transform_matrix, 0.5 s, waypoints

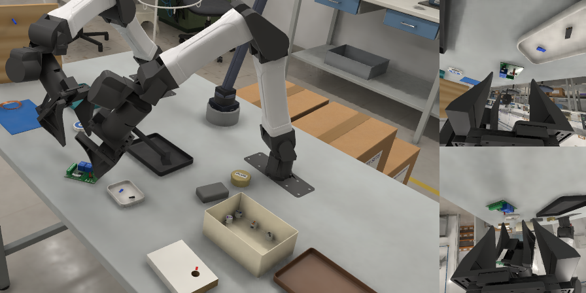R 466 -3 67, -18 73 -66, -96 -29 -6, 75. L 445 114 47, 34 -49 -80, 78 62 -5, 75. Camera 864 926 663, -59 -62 -52, -77 63 11
right matrix: 0.233 -0.957 -0.176 0.466 -0.619 -0.285 0.732 -0.003 -0.750 -0.061 -0.658 0.067; gripper: 0.075
left matrix: -0.518 0.784 0.342 0.445 0.612 0.619 -0.492 0.114 -0.598 -0.046 -0.800 0.047; gripper: 0.075

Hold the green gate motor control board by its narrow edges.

left matrix: -0.484 0.796 0.363 0.451 0.618 0.605 -0.502 0.097 -0.619 -0.018 -0.785 0.035
